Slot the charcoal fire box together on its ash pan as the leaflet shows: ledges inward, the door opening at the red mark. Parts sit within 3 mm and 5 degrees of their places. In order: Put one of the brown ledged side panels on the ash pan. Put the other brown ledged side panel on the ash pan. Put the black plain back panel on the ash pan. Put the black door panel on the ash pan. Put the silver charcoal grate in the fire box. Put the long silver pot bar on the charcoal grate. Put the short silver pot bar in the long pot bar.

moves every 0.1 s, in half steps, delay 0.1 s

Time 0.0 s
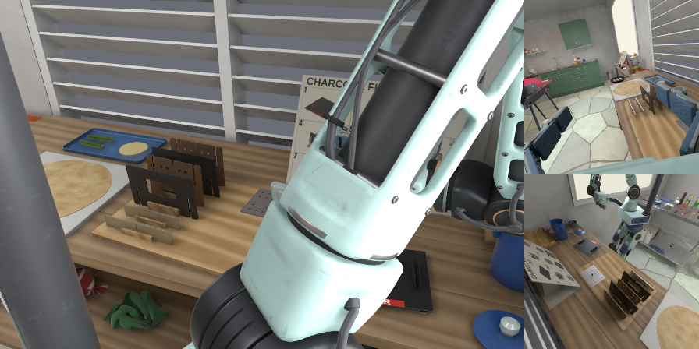C530 R509581395413508549549495587138e543498332

hold
B500501500
B499503500
B499507500
B499511500
B498514500
B497517500
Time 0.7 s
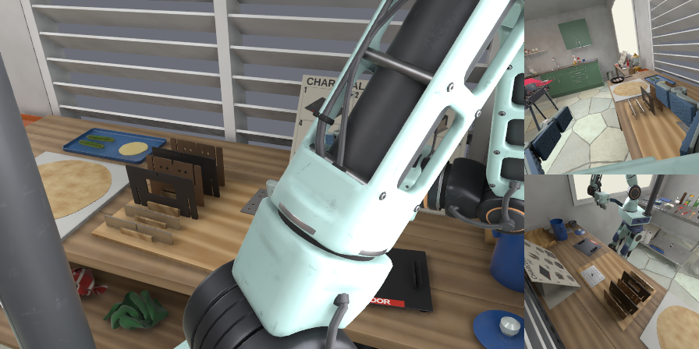C530 R506581398413508549549495587138e539498335

B497521500
B497524500
B496526500
B496528500
B495531500
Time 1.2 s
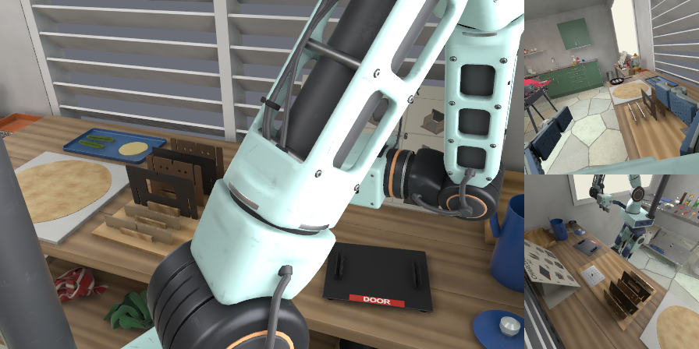C530 R495581406413507549549495587138e529498343

B495533500
B495535500
B495536500
B494538500
B494538500
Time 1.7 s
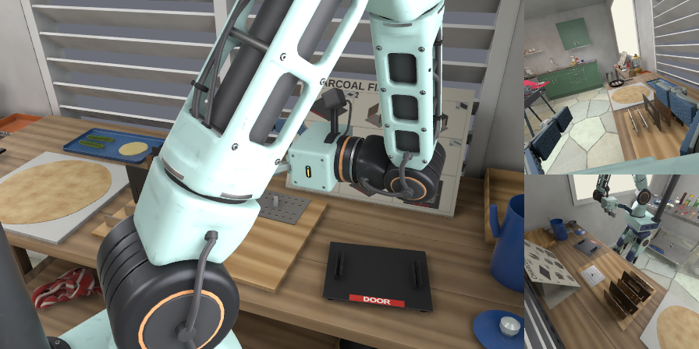C530 R480581418413508549549495587138e514498355

B495539500
B495539500
B494538500
B494538500
B494538500
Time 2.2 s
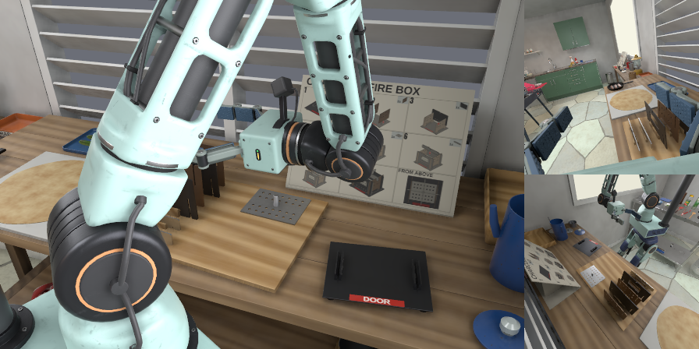C530 R465581430413508549549495587138e497498368

B495537500
B495536500
B495534500
B495531500
B496529500
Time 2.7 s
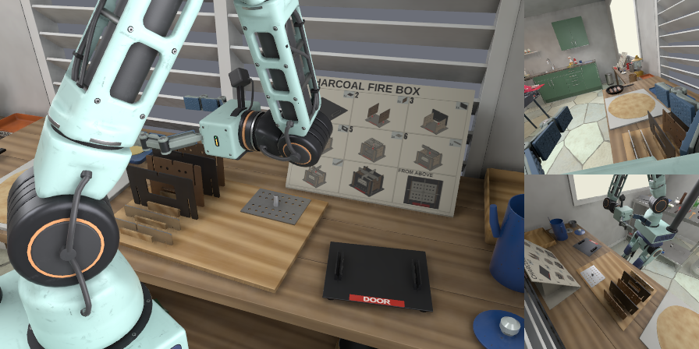C530 R449581442413508549549495587138e482498380

B496527500
B496525500
B497522499
B498518499
B498515500
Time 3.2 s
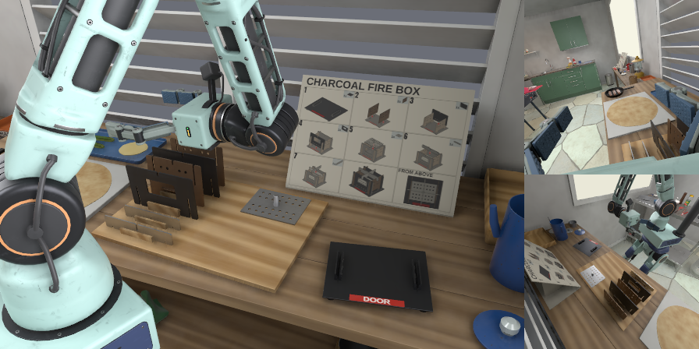C530 R438581451413508549549495587138e472498388

B498512501
B498509500
hold
B500502500
hold
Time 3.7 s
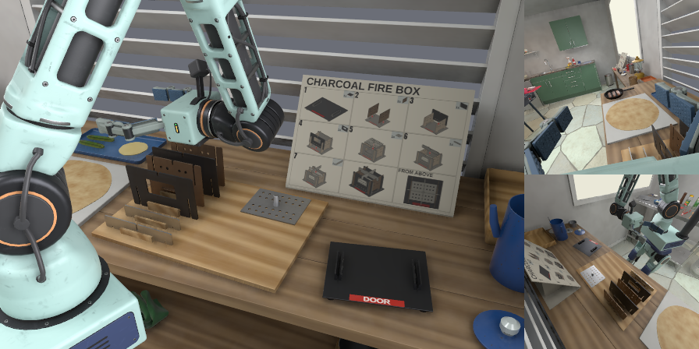C530 R435581453413508549549495587138e468498390

hold
hold
hold
hold
R507514512496498496460
R515528523489494491460
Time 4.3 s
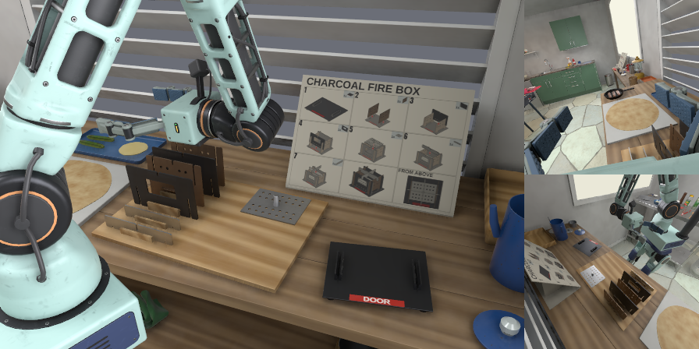C530 R435582454413509548548495588138e469498391

R526542534485490485460
R533552544481490479500
R535560552479490477500
R537560556478492475500
R540560562480494473500
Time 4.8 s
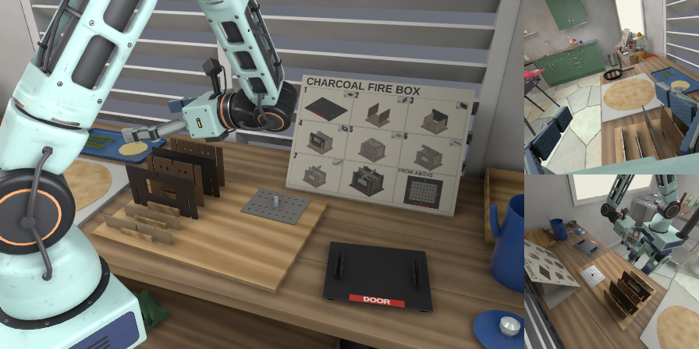C530 R443595465412529537539503592135e472504401

R540556566482496471460
R538554570482498469460
R539550574484500469460
R539546578488502469460
R537542582490504469460
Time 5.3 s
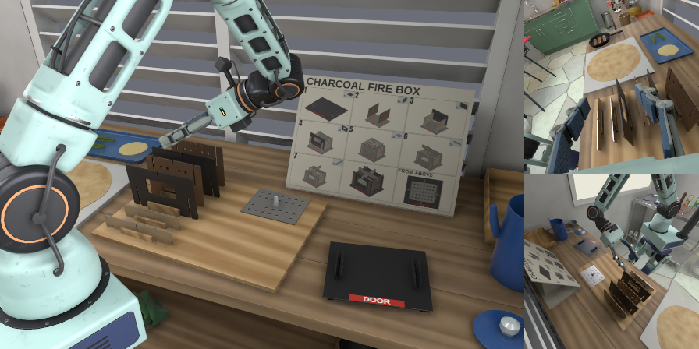C530 R454610484422557526537508593068e470511414

R533536586492504468469
R529530588494506468500
R525524585496506470500
R521518577498506472500
R516512559501504480500
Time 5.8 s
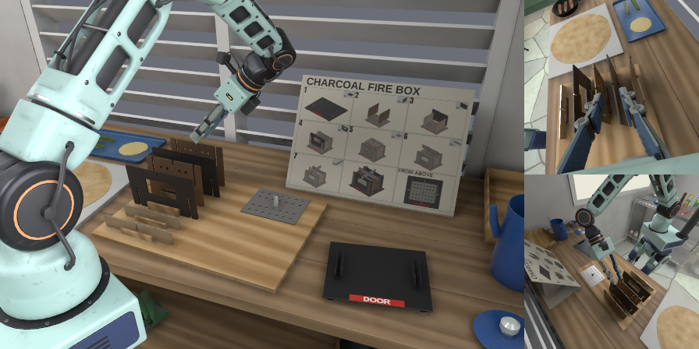C530 R462618507441577524541504591030e464518427

R510508539501504486500
R507504518
hold
hold
hold
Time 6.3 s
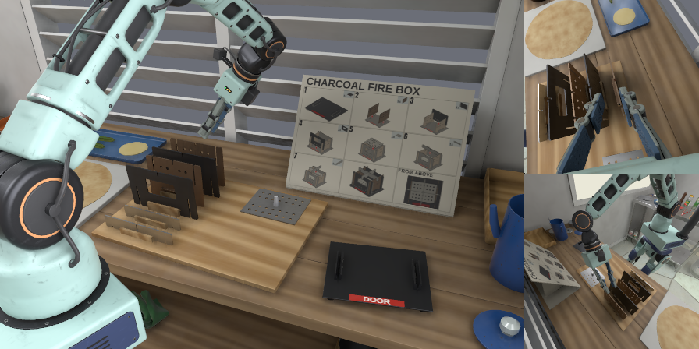C530 R464620514448582525543500590030e462520430

R486516507
R475532516
R467542522
R465544522
R465546518
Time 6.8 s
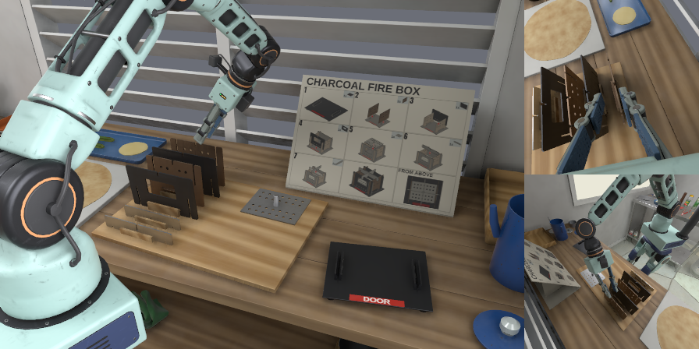C530 R459627517448582525543500590030e461524434

R471546514
R477538511
R481530509
R490516505
hold
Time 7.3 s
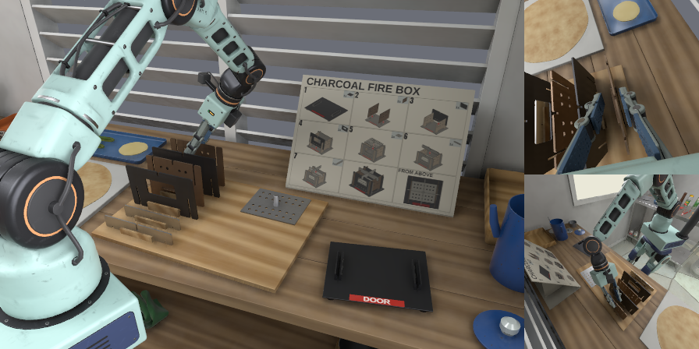C530 R452637521448582525543500590030e460528438

R500500500
R500500500500500500470
hold
hold
hold
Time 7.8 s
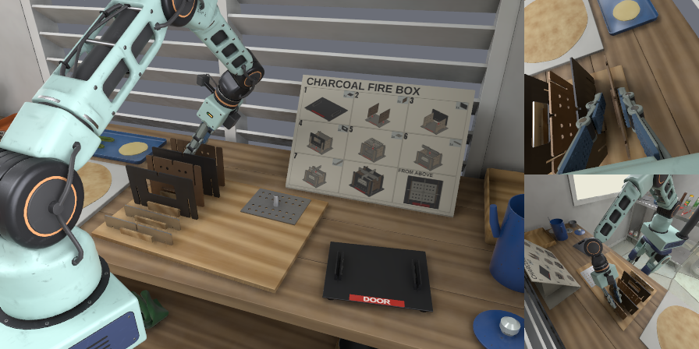C530 R452637521448582525543500590015e460529437

hold
hold
R498494498
R498474496
R498448496
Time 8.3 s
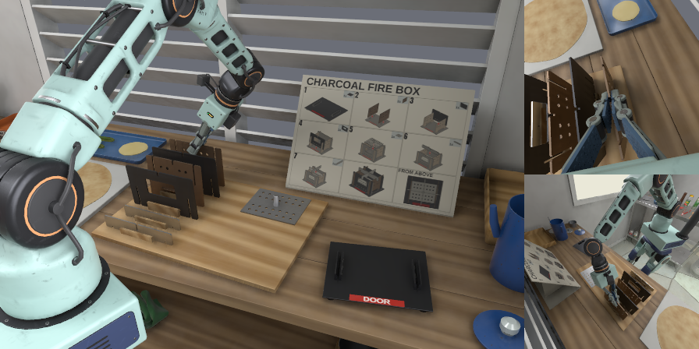C530 R452636521448582525543499590003e460527437

R498416496
R500398494
R513388491500502500500
R525394480500506500500
R544408463502514500500
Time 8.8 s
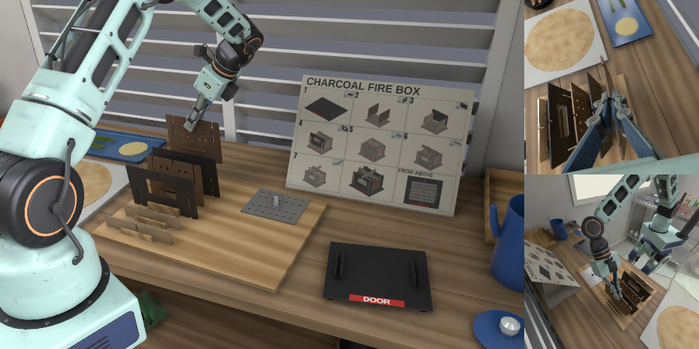C530 R454613519449582525545500589003e456515429

R559430448502518500500
R572458437500522502500
R578484433498524502500
R582502431500526500500
R584508429500526500500
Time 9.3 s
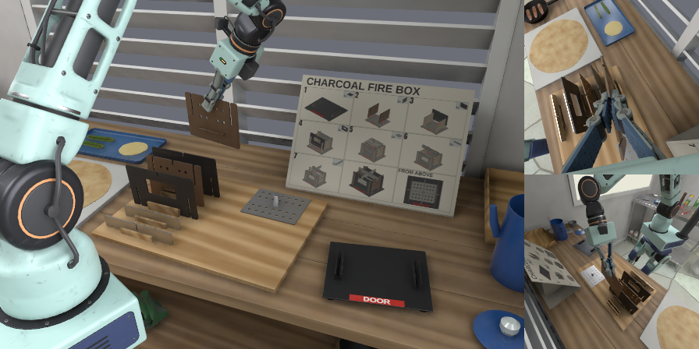C530 R471601504455582536562500579003e458503414

R584512429498528500500
R582514431498526500500
R580514431498526500500
R582514429498528500500
R584514429500528500500
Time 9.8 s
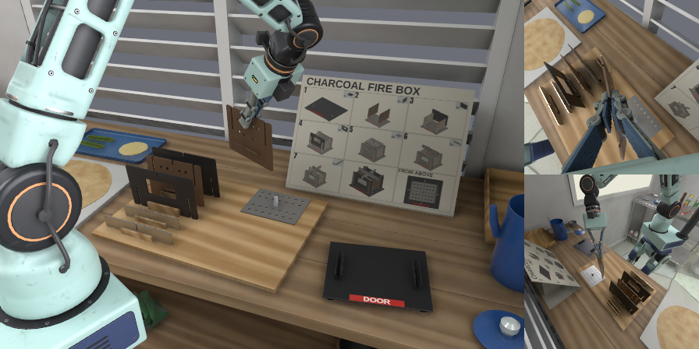C530 R494605485465582546580500561003e462500404

R584514429500528498500
R582514429500528500500
R582514429498528500500e517502483
R580514431498526500500e519504487
R582514431500528498500e523506483
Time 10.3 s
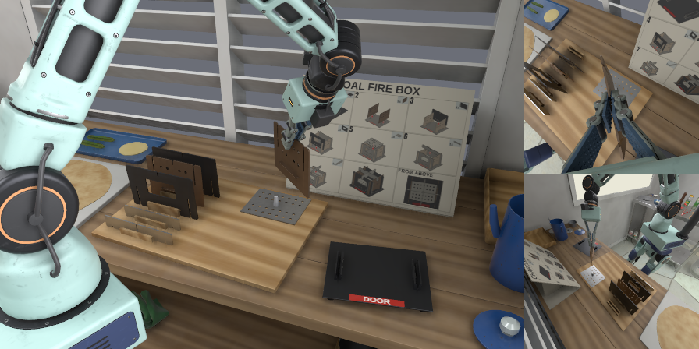C530 R518610464479582554594500535003e468500398

R582512429500528498500
R582512427500528500500
R582514429500528500500
R582514429500528500500
R580512429500526500500
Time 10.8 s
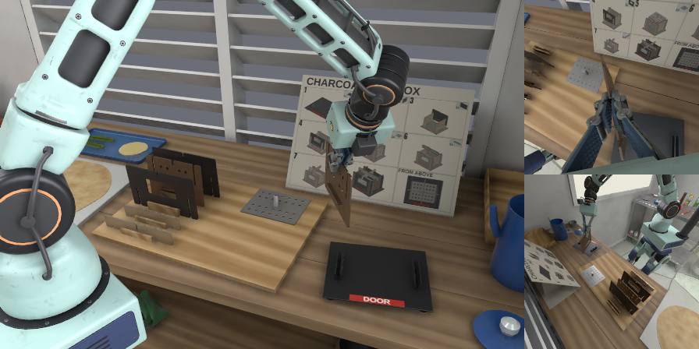C530 R541614445494582557600500510003e476503393

R582514429498528500500
R582514429498528498500
R582514431500526498500
R576518433500524498500
R568524440500522500500
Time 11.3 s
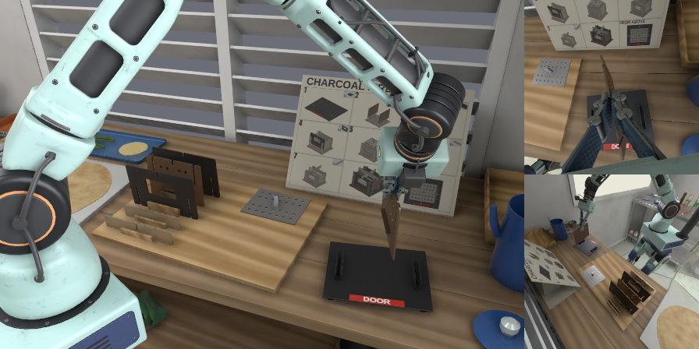C530 R561618428507582557599500488003e486510388

R546528459500516500500
R523528481500508498500
R506516496
hold
R498496498
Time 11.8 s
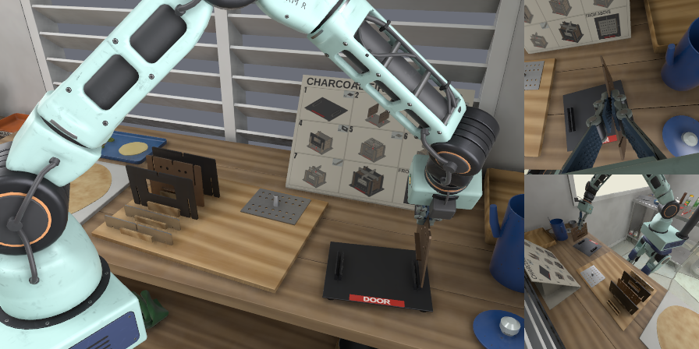C530 R569625420513582556598500478003e490514386

hold
hold
hold
R502512504
R502526506500498502500
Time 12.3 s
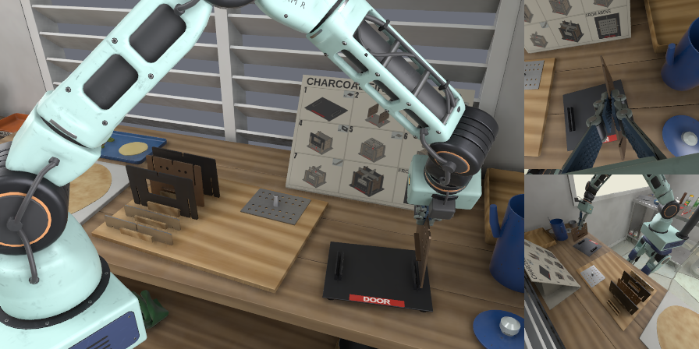C530 R569627421513582556598500478003e491515386

R502530506
R502524502
R500518500
R500516500
R500516500
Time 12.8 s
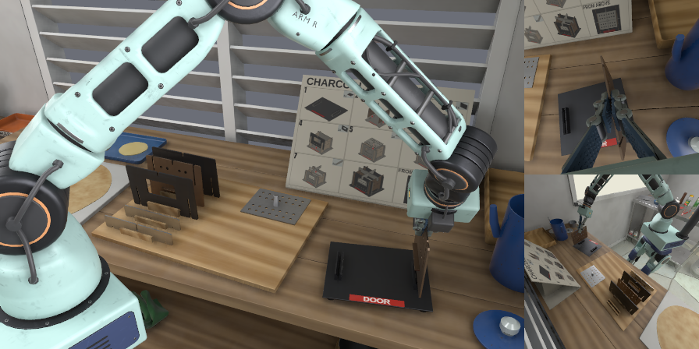C530 R570634421512582556598500479003e494519387

R500516498
R500516498
R498514500
R498508500
hold
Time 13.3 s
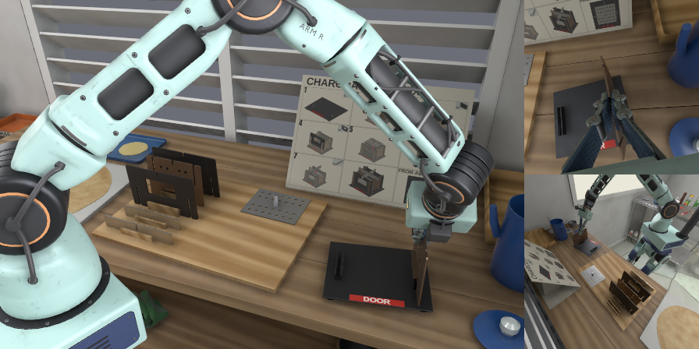C530 R570637421512582556598500479003e496521386

hold
hold
R500502500500500500524
hold
hold
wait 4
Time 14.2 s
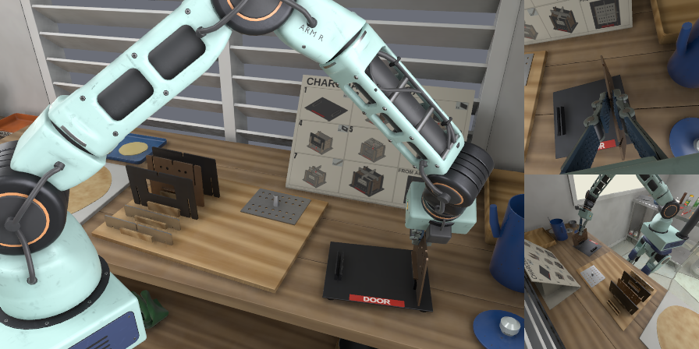C530 R570638421512582556598500479027e496521386

hold
hold
hold
R500488500
R500466500
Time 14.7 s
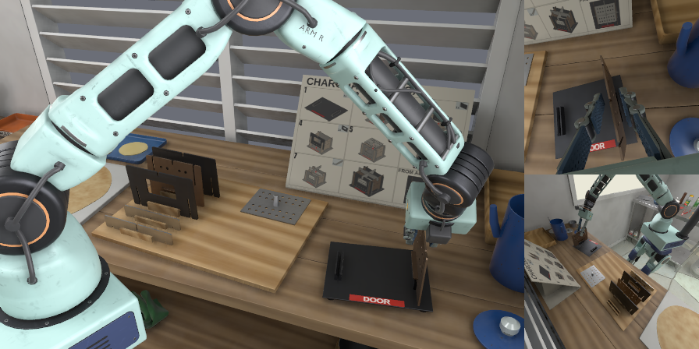C530 R570636421512582556598500479030e496521386

R492442504500498500500
R479426511496496498500
R457434525492490496500
R432462540486484493500
R415490551481482491500
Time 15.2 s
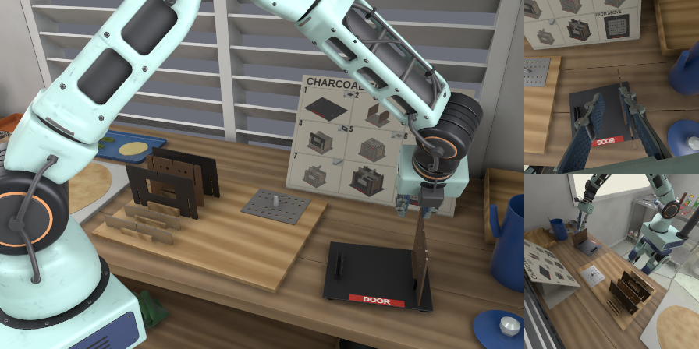C530 R561622426511585552599496486030e484509389

R409498554479480491500e430458542
R409498552479480491500
R411500551479480491500
R411500551479478491500
R411498551477478491500
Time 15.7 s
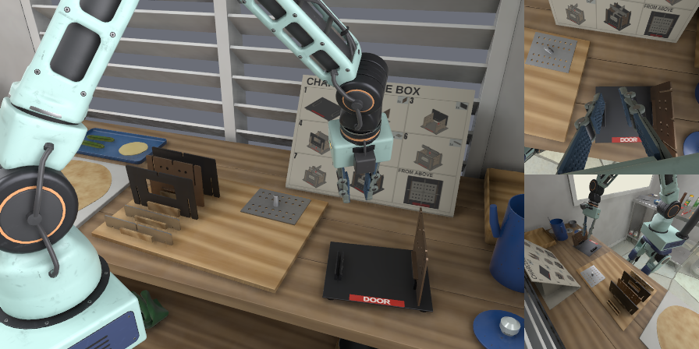C530 R536621441511592537599485506030e465498398

R411498552477478491500
R409498554477478491500
R411498552477478491500
R411498551477478489500
R411500551477478489500
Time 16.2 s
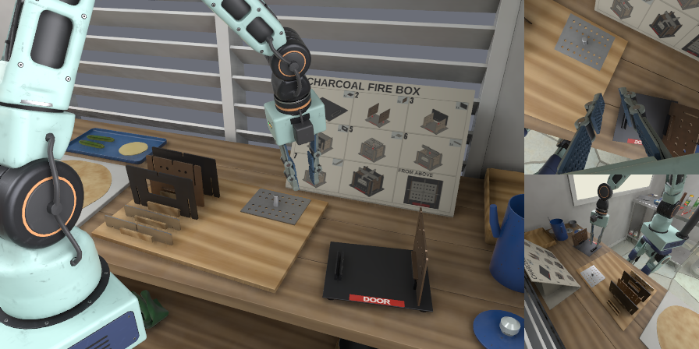C530 R512621455514597520593480530030e446494406

R411500551477478489500
R411498552477476489500
R411498551477476489500
R411498551477478489500
R411498554477478489500
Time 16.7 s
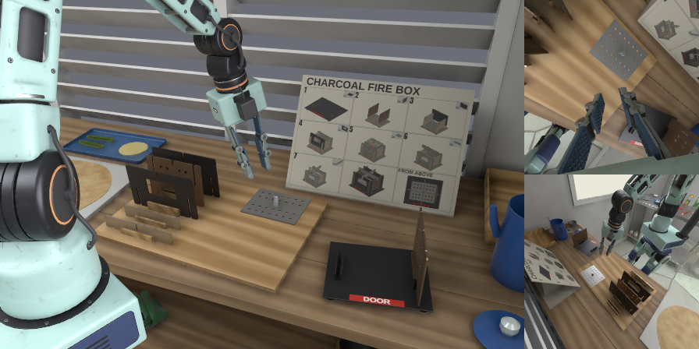C530 R485620470523597502581480556030e426497416

R411498553477478491500
R411498551479478491500
R413498551479478489500
R411498552479478489500
R411500552479480491500
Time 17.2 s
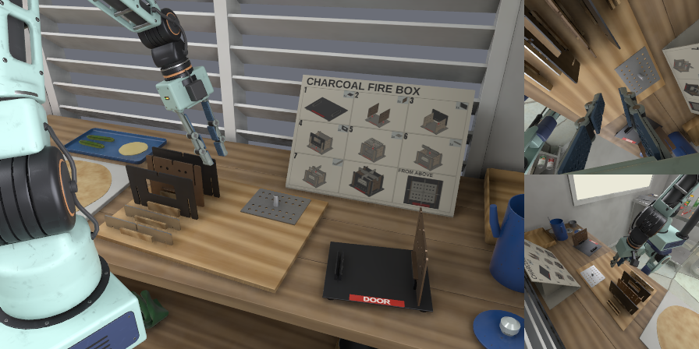C530 R463619483533594489567485573030e410505424

R411498551479480491500
R411498553479478491500
R411498554479478489500
R415502549481480491500
R419508547481482491500
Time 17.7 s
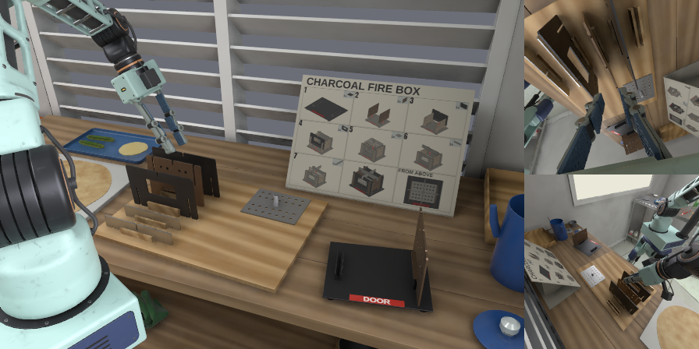C530 R437619499545587478549496587030e397519434

R444518535486486493500
R475528518492490496500
R498524504
hold
hold
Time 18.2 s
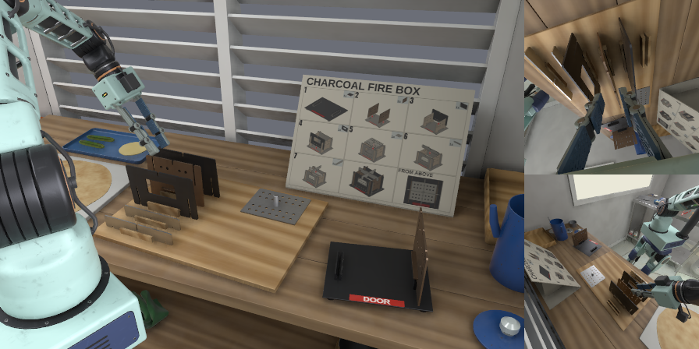C530 R432624502549584476544500590030e393528439

R500500500500500500500
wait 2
R510520495
R521538489500498500500
R527548486
R527546488
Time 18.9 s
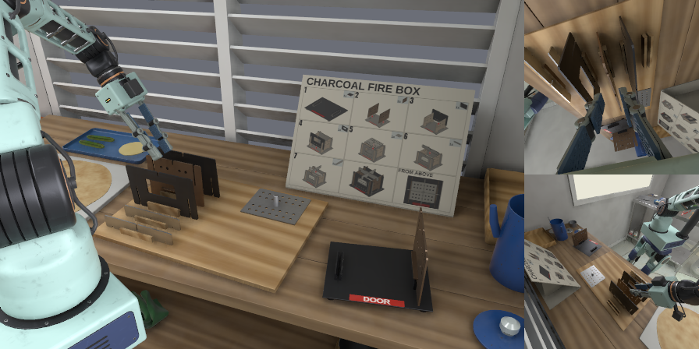C530 R436630500549584476543500590030e394529440

R525542490
R519534491
R510518495
hold
hold
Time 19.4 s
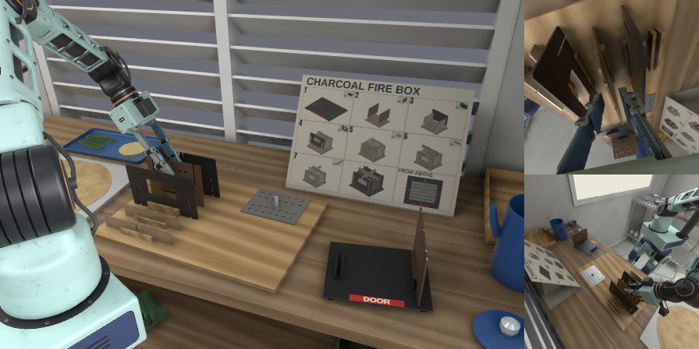C530 R440637499549584477543500590030e394531442

R500498500500500500470
hold
hold
hold
hold
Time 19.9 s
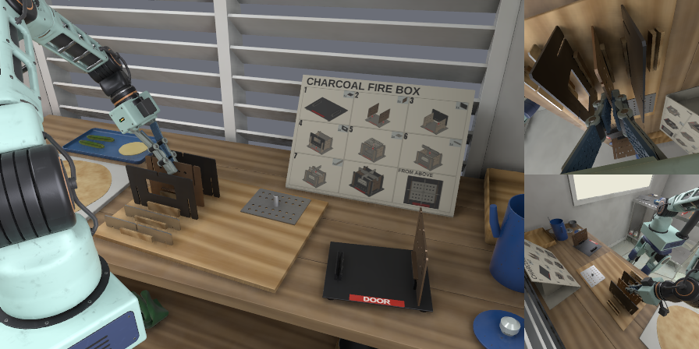C530 R440637499549584477543500590003e394531442

hold
hold
hold
Re516494501
Re526488502
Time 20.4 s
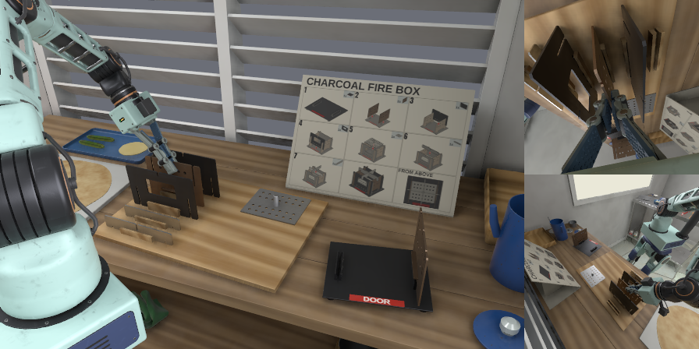C530 R440637499549584477543500590003e396531442

R500484500
R500460498
R500430498
R500408500
R500396500
